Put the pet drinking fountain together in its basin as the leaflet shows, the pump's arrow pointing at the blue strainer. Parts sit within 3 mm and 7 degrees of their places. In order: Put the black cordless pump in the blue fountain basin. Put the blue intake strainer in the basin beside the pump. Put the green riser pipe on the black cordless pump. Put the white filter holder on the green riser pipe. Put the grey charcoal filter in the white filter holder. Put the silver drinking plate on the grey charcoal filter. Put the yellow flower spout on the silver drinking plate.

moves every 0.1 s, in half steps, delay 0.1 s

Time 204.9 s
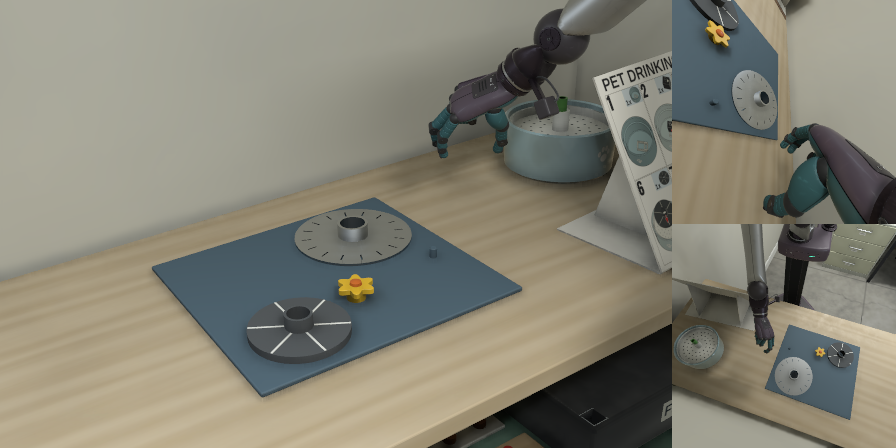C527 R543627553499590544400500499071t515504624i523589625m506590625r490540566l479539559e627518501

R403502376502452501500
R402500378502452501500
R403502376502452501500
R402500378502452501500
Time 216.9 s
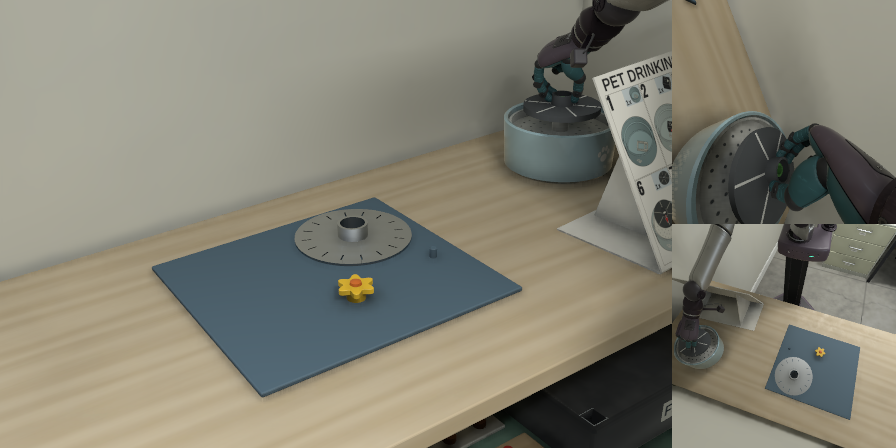C527 R598627615526590533421500561031t516522624i524568625m506568625r490542556l478542551e635536511

R502504496
hold
R501506498
R499508497
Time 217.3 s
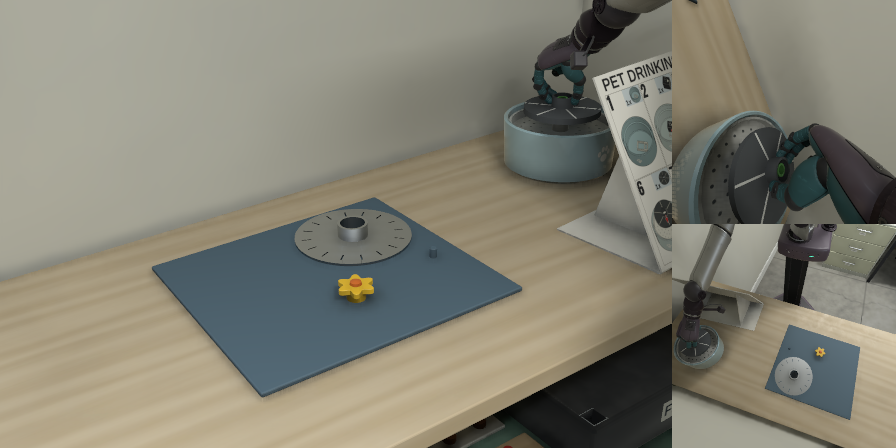C527 R598628615526590533421500561031t516522624i524568625m506568625r490542556l478542551e635536511

R499510497
R499512497
R499510497
R499512497
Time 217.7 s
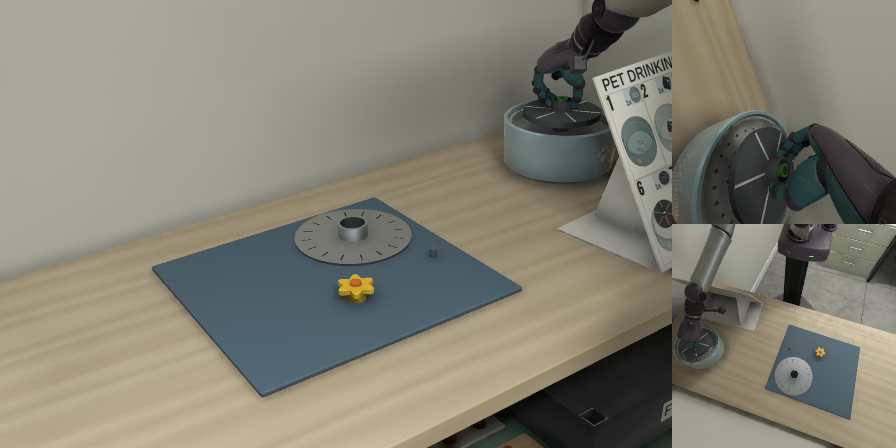C527 R598630615526591533421501561031t516522624i524568625m506568625r490542556l478542551e635538511

R499510497
R499512497
R499512497
R499512497
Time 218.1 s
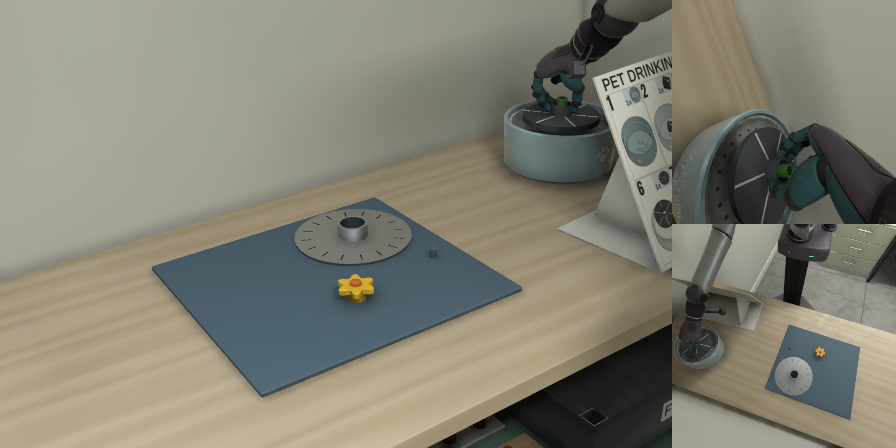C527 R598632615526590533421500561031t516522624i524568625m506568625r490542556l478542551e635539512

R501512498
R501512498
R501512498
R499510497
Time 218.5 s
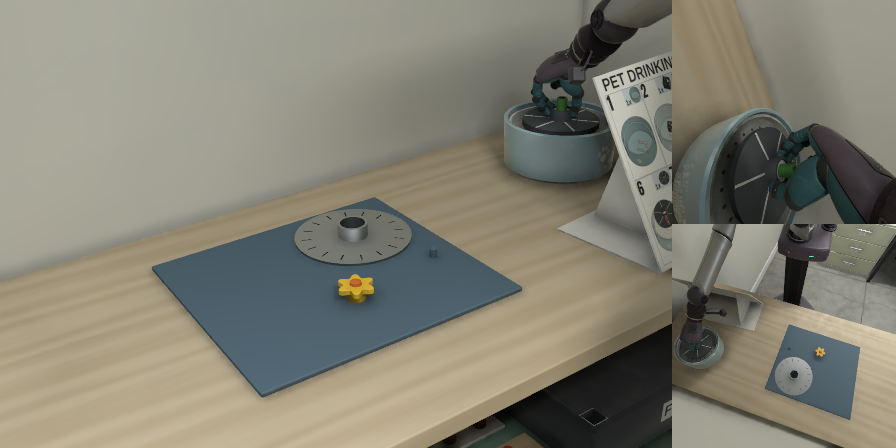C527 R598634615526591533421501561031t516522624i524568625m506568625r490542556l478542551e635541512

R499510497
R499510497
R501510498
hold
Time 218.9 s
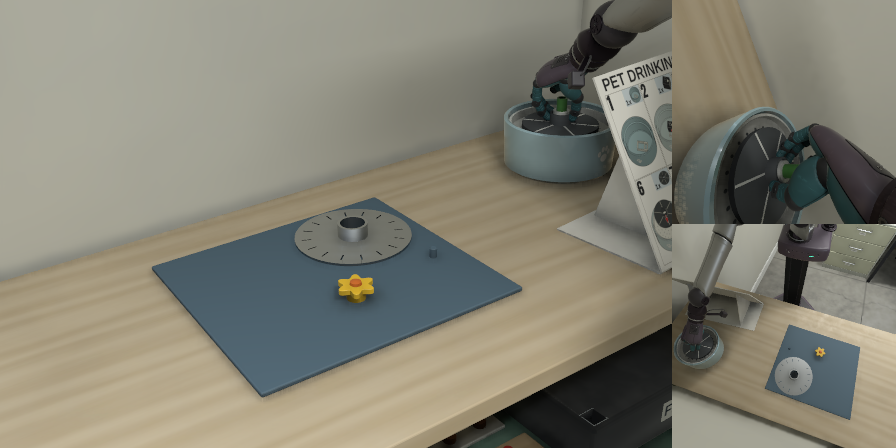C527 R598636615526590533421501561031t516522624i524568625m506568625r490542556l478542551e634542513

hold
R500502496
Rt503528491i498485495
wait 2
R500500496t501515497i499492498m500493498
Rt500501500i500500501m500500501
R500498496t500498500i500502500m500502500
Rt500496500i500504500m500504500
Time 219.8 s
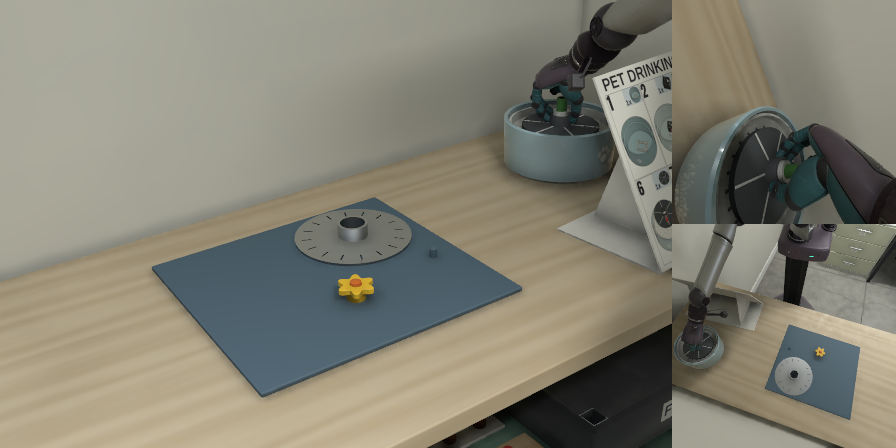C527 R598636615526590534421500561033t515521624i524569626m506569626r490542556l478542551e634542513

Rt500495499i500507499m500507499r500499502l500499501
Rt500495500i500508500m500507500r500497503l501498505
Rt500499500i500508500m500504500r500498506l500498503
Rr500499504l501498506
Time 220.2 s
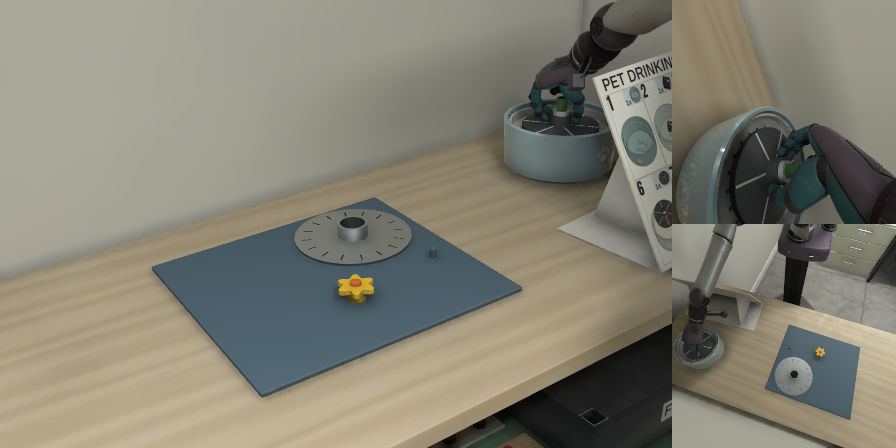C527 R598636615526590533421500561045t515516624i524576625m506576625r490540558l478540554e634542513

Ri500503500r500500503
Rr500500502l501499504
R501496498t500494500i500507500m500506500r500500502
R497478496t500482500i500518500m500518500r500500502
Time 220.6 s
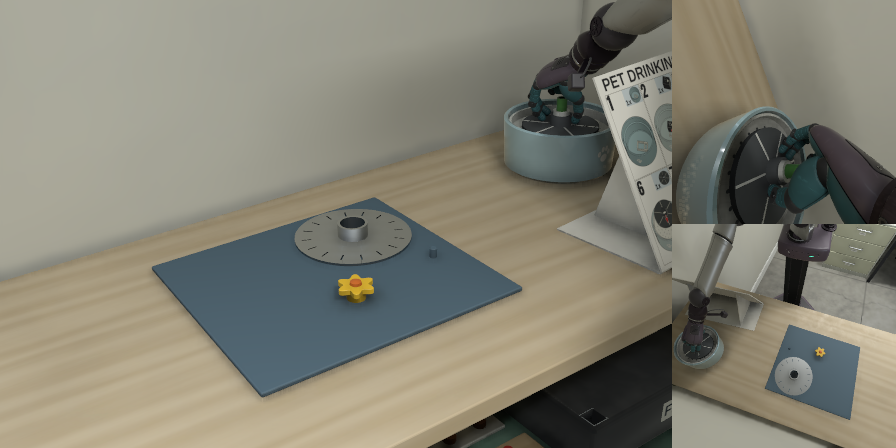C527 R598636615526590533421500561046t515517624i524580625m506577625r490540563l479539558e634542513

R491460491502498501500i500515500r500500502l500500501
R465450472502496501500i500508500r500500502
R438452449502490501500
R409466431500482500500
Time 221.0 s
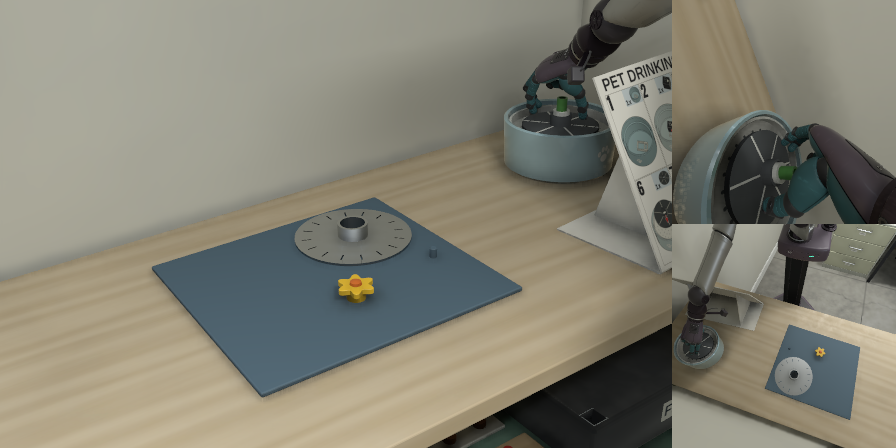C527 R595631614526590534420500560080t515500624i524595625m506594625r490540565l479539560e633536511

R395480419501474498500
R387492413501466498500
R384500410501460498500
R386504410502456501500
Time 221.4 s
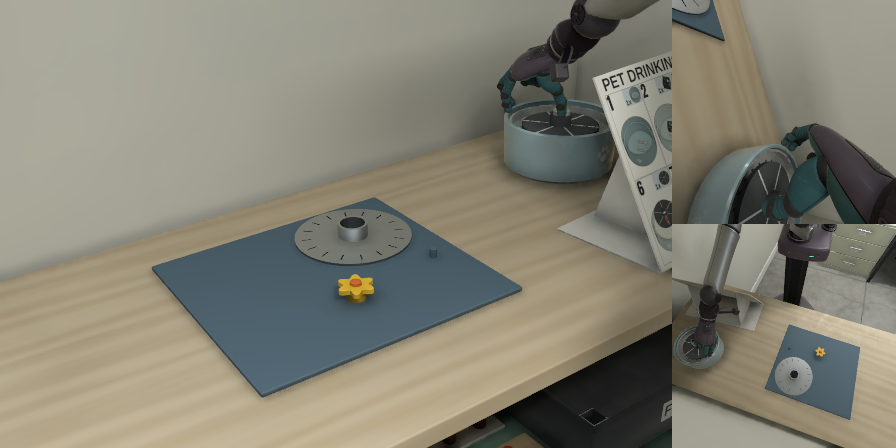C527 R581628604522590537414500551081t515499624i524595625m506595625r490540566l479539560e630530508

R386506410502454501500
R388508411502452501500
R390510415502452501500
R392510416502450501500
